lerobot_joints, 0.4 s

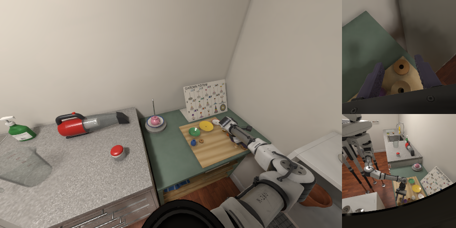R joints 57 85 -108 78 45 -90 -65, 803 -347 66, 5 -73 -68, -100 -7 0, 53. Torso joints 674. Base. Head 14 40. Camera 252 20 695, 74 18 -65, 23 -97 0
{"j1.pos": 57.1, "j2.pos": 85.0, "j3.pos": -107.7, "j4.pos": 78.5, "j5.pos": 44.6, "j6.pos": -90.5, "j7.pos": -64.5, "grip.pos": 48, "t1.pos": 673.9, "forward.pos": 0.0, "left.pos": 0.0, "turn_left.pos": 0.0, "pan.pos": 13.5, "tilt.pos": 40.3}

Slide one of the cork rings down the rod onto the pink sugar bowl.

{"j1.pos": 56.9, "j2.pos": 84.7, "j3.pos": -107.7, "j4.pos": 77.5, "j5.pos": 44.4, "j6.pos": -90.1, "j7.pos": -64.6, "grip.pos": 48, "t1.pos": 673.9, "forward.pos": 0.0, "left.pos": 0.0, "turn_left.pos": 0.0, "pan.pos": 13.5, "tilt.pos": 40.3}
